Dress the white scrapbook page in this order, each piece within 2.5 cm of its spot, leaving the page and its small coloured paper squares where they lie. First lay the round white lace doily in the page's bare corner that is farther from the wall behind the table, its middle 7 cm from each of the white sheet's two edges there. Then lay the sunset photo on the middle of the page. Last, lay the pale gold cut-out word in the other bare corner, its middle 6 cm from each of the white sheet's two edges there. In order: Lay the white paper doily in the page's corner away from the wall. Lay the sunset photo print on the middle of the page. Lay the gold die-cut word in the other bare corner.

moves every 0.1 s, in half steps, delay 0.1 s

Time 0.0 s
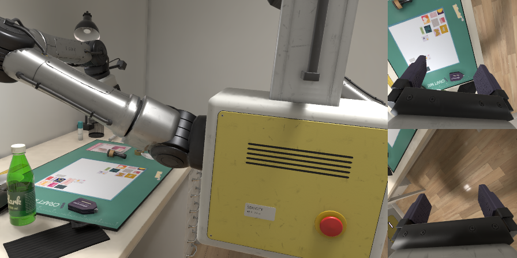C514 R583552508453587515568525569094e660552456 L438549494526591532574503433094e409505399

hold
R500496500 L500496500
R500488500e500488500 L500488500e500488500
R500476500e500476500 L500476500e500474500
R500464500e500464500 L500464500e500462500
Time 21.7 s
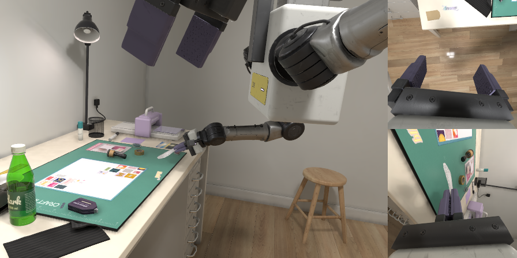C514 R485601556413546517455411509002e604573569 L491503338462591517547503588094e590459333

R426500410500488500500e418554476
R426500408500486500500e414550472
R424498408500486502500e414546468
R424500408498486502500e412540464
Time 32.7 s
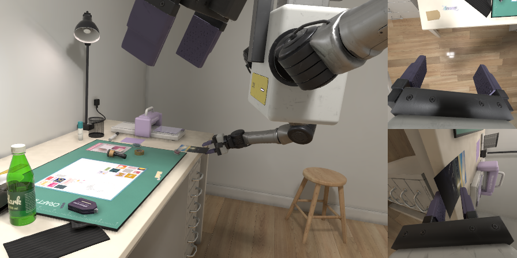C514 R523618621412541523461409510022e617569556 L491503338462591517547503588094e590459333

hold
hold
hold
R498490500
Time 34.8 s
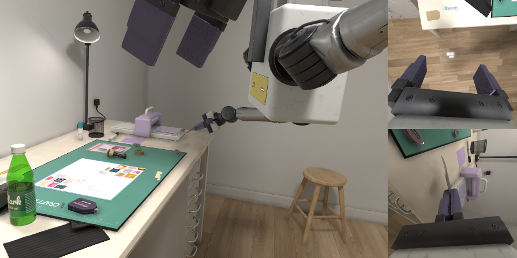C514 R510592621414547522455412511002e621554575 L491502338462591517547503588094e590459333

hold
hold
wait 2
R488500484
R474502466
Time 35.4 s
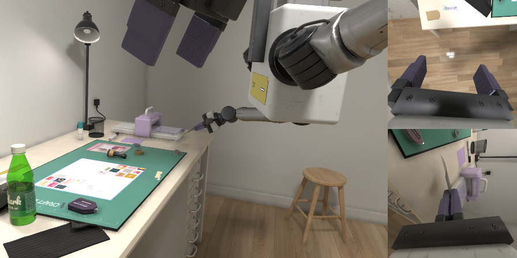C514 R509592620414547522455412511002e621555574 L491503338462591517547503588094e590459333

R456502442
R446502428
R438502418
R434502414
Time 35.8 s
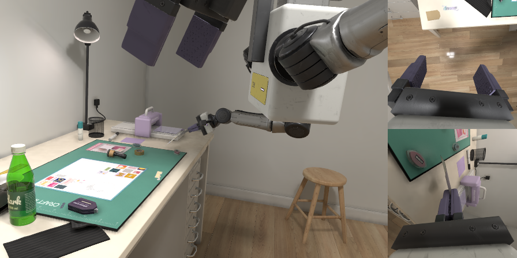C514 R499593607414547522455412511002e613570562 L491503338462591517547503588094e590459333

R432502412
R432502412500500502500
R434504412
R434502412
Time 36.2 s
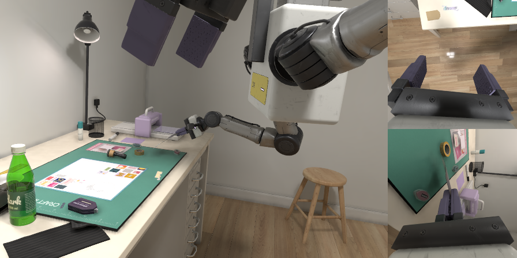C514 R485593589414546522456411511002e599583546 L491503338462591517547503588094e590459333

R434502414
R434502414
R434502412
R434502410500500502500e436518422
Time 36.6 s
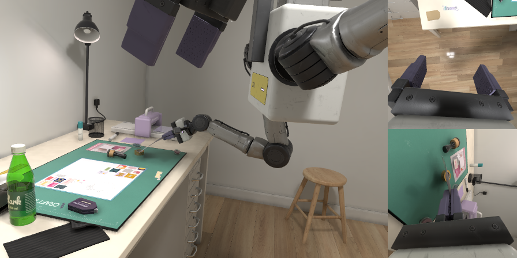C514 R472594571414546522456411511002e585590530 L491503338462591517547503588094e590459333

R432502412
R434504414
R434502412e442500434
R434502410e454500466
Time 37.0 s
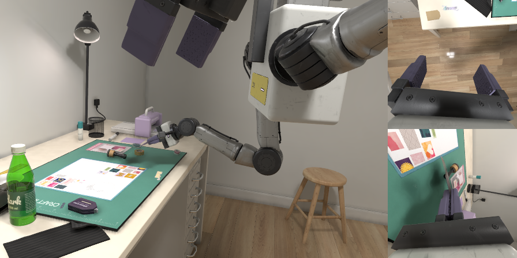C514 R458594553413545522456411511002e572591514 L491502338462591517547503588094e590459333

R434502412e458502490
R434502414e456504500
R434502414500500502500e452504504
R434504412e448502496
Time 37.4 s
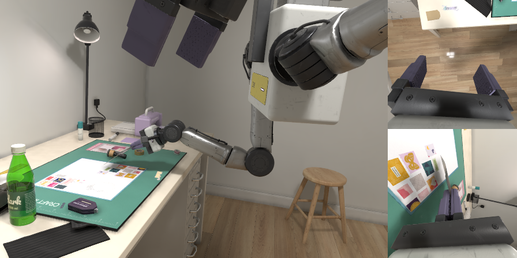C514 R444594535413545523457411511002e563592513 L491503338462591517547503588094e590459333

R434508414e444498494
R438518418498498498500e442498500
R452544438498498492500e454496500
R470568460498498488500e468498506
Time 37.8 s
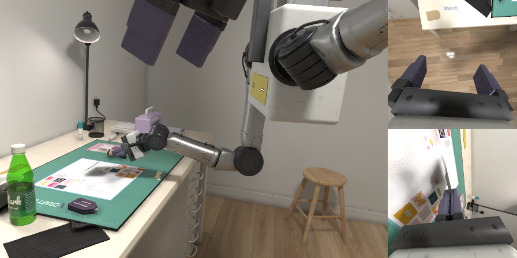C514 R432599519414546522455411511002e552591512 L491502338462591517547503588094e590459333

R488572480496500488500e480502522
R498560494496500488500e490504524
R500544502498500490500e494502514
R500534500498500494520
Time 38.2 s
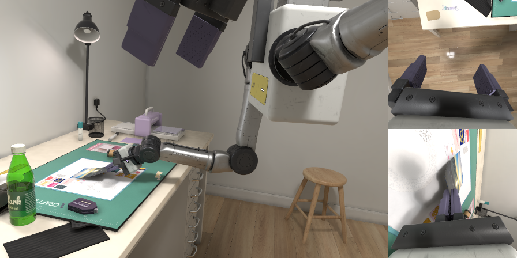C514 R430611516418553521449415513002e549592515 L491503338462591517547503588094e590459333

R500520500
R502508500500500498500
hold
hold
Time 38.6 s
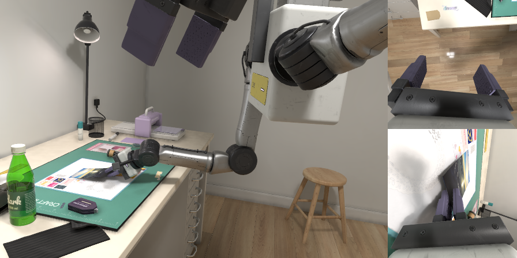C514 R430614516419554521447416513017e549592515 L491503338462591517547503588094e590459333

hold
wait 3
R502500500
R508500498498500494500
R516500496496500488500
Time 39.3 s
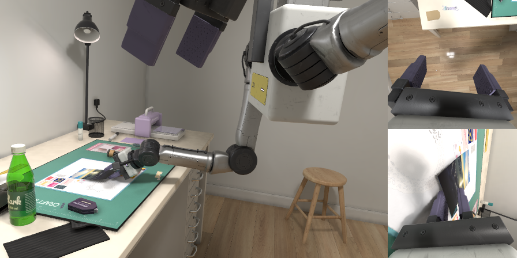C514 R431614516420556521446417514022e549592515 L491503338462591517547503588094e590459333

R522500494496500484500
R526500494496500484500
R528496492496500482500
R530490492494500480500
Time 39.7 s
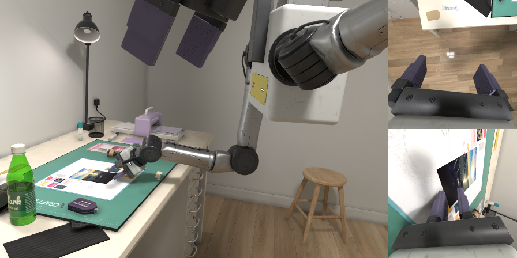C514 R436614515427565519437424516022e551592514 L491503338462591517547503588094e590459333

R534474494492498476500e500500500
R542462500490496472512e498500504
R548468512486494470500e498502510
R550484520482492470500
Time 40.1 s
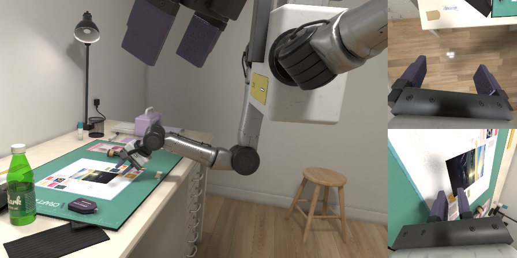C514 R444608515439579512424438519025e551592514 L491503338462591517547503588094e590459333

R550498526480488470500
R548504528480488472500
R548506530480488472500
R550508528480488472500
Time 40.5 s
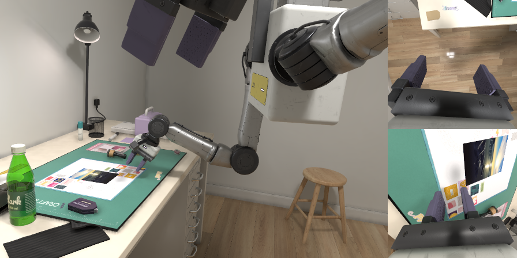C514 R454608520456590496412458520034e552593518 L491503338462591517547503588094e590459333

R550506528480488472500
R548508528480488472500
R548506528478488472500
R548506528480488472500e496500532
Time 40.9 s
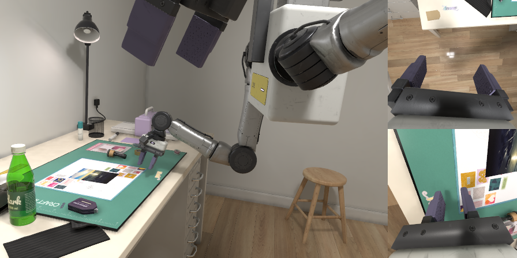C514 R465609526475595479404478516034e552593523 L491503338462591517547503588094e590459333

R546506528482488474500
R542506526482488476500
R532504520486492480500
R522502512490494486500e498500522
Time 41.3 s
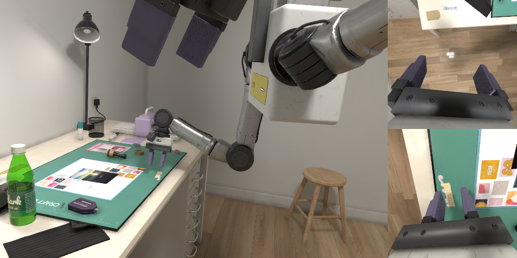C514 R473610531493594466401496510034e551593528 L491503338462591517547503588094e590459333

R512502506e502500518
R506502504498500496500
hold
R498500498500500500500
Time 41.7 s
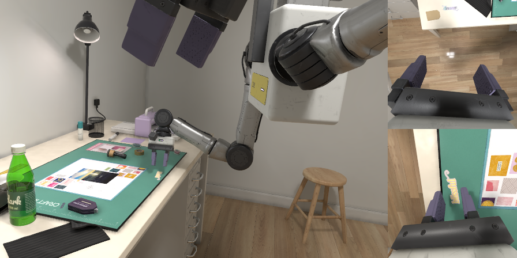C514 R475610532497593464400500509034e552593531 L491503338462591517547503588094e590459333

R498502500
R500514500e508500516
R502526498e516500530
R502532498500498500500e514500524
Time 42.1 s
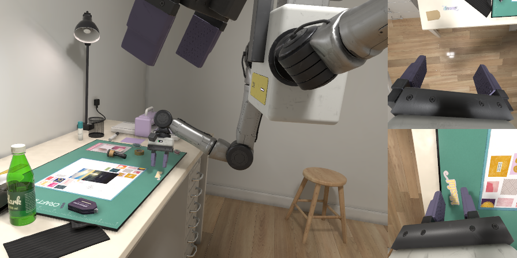C514 R475613532497593464400500509034e553593534 L491502338462591517547503588094e590459333

R502528498e510500510
R498522496
R500518498
R500512500
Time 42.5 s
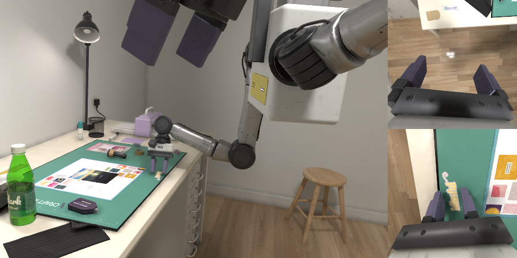C514 R475618531497593464400500508034e555593535 L491502338462591517547503588094e590459333

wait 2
R502504500
R502502500
hold
R502502502500500500497
hold
R502502504
R502500504500500500496
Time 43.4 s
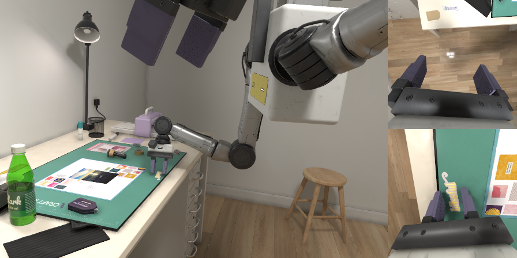C514 R475618531497593464400500508033e555593535 L491502338462591517547503588094e590459333

R500500506
R500500504500500500497
R500500504
R500500502500500500497
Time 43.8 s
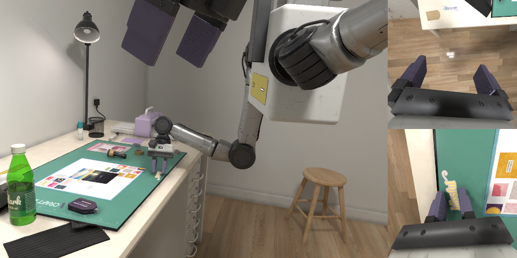C514 R475618532497593464400500508027e555593535 L491503338462591517547503588094e590459333

R500500502
R500500502500498500497
hold
R500500500500500500500
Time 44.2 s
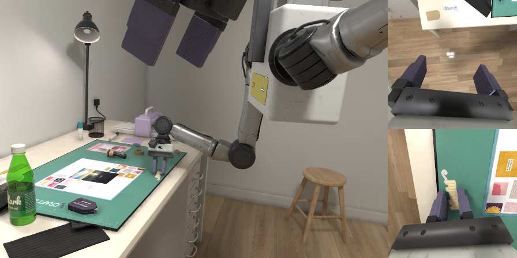C514 R475618532497593464400500508022e554593535 L491502338462591517547503588094e590459333

R500500500500500500496
R500498500500500500509
R500488500500500500497e498500508
R496476500e494498520
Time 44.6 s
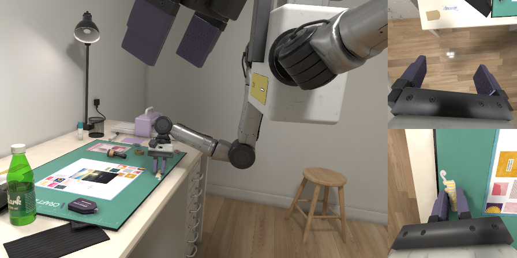C514 R475617532497593464400500508018e554593536 L491503338462591517547503588094e590459333

R484460504500502500500e482496538
R468452508500506500500e466490554
R436462512498512500500e446484568
R410480516496518502500e428474572
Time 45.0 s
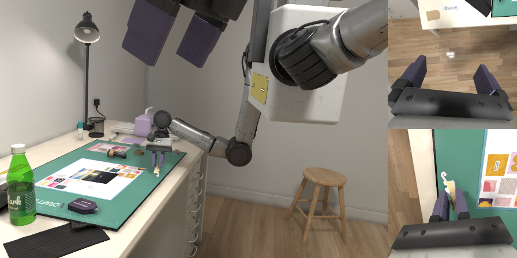C514 R470609533496593464401500510016e548591546 L491502338462591517547503588094e590459333

R394494520496522502500e420470566
R390500524496524502500e416470538
R390502524496524502500
R388502520496524502500
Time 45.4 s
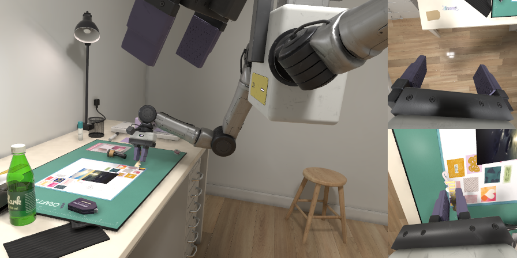C514 R449608538490592463403500525016e531585554 L491503338462591517547503588094e590459333

R388502520496522502500
R388502522496522502500
R390502522498524502500
R390502520498524502500
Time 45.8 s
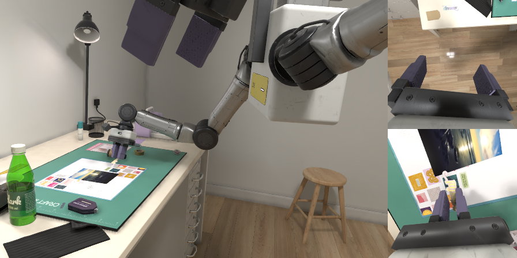C514 R427609542484591462408500540016e513577551 L491503338462591517547503588094e590459333

R396504520498522504500
R404502520498520504500
R424502514498516502500
R446502508498512502500
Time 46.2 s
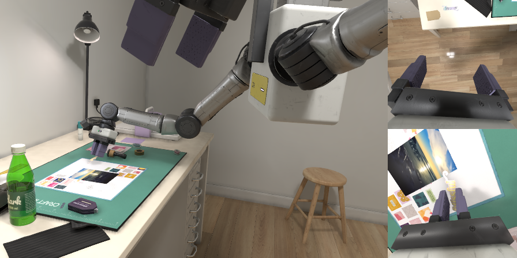C514 R407609546477590463416500553016e496565549 L491503338462591517547503588094e590459333

R472502504
hold
hold
hold
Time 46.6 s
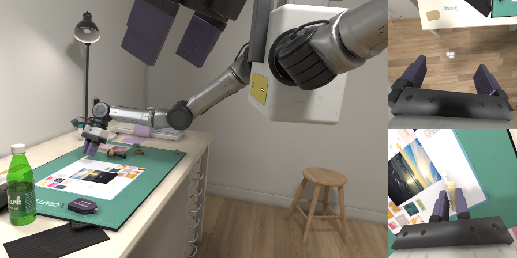C514 R401609547475590464418500557016e493562549 L491503338462591517547503588094e590459333

hold
R500512500
R500524500
R500530500
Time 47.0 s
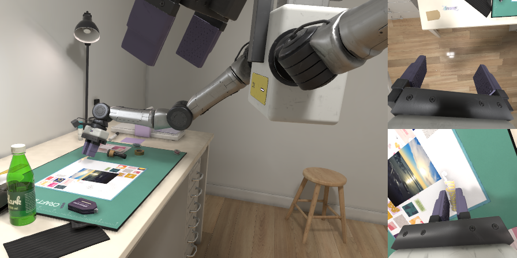C514 R401611547475590464418500557016e493562549 L491503338462591517547503588094e590459333

R500526500
R500522500
R500518500500500500520
hold
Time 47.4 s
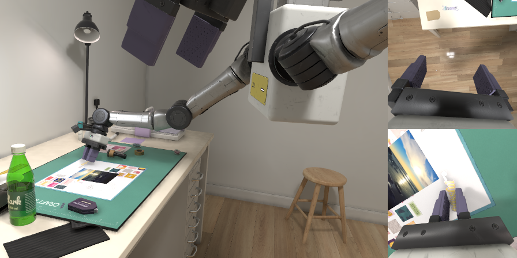C514 R401616547475590464418500557016e492561548 L491503338462591517547503588094e590459333

R500504500
hold
hold
hold
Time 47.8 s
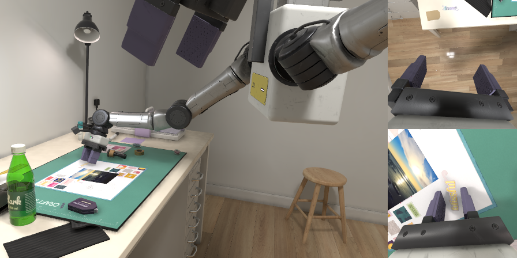C514 R401617547475590464417500557036e492561548 L491503338462591517547503588094e590459333

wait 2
R500490500504500498500
R502480502508500494470
R502480506514500490500
R504490510520500486500
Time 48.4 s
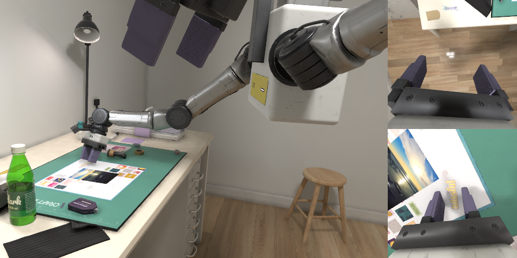C514 R402614547477592467418500557036e492561548 L491503338462591517547503588094e590459333

R506500510526500482500
R508504510528500480500
R508506510528500480500
R506508510526500482500
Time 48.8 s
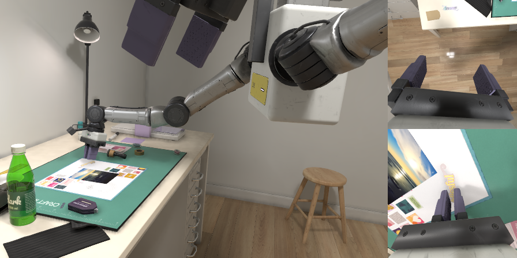C514 R403614549489598484418500557002e488556547 L491503338462591517547503588094e590459333

R506510508522500486500
R504510504516500490500
R504514502510500492500
R500512502
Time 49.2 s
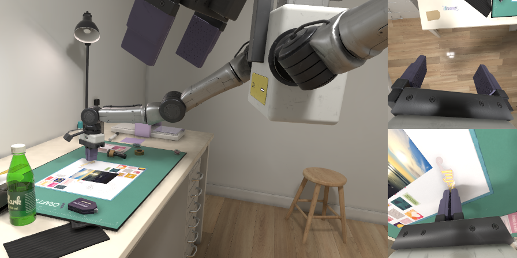C514 R404616551499600498418500557002e484552544 L491503338462591517547503588094e590459333

R500512502
R500510502
R502512500
R500512500
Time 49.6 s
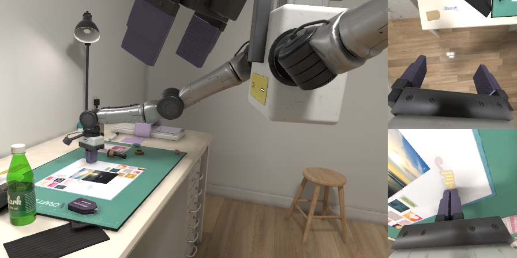C514 R404618551500600499418500557002e482550544 L491503338462591517547503588094e590459333

hold
R502506498
hold
hold
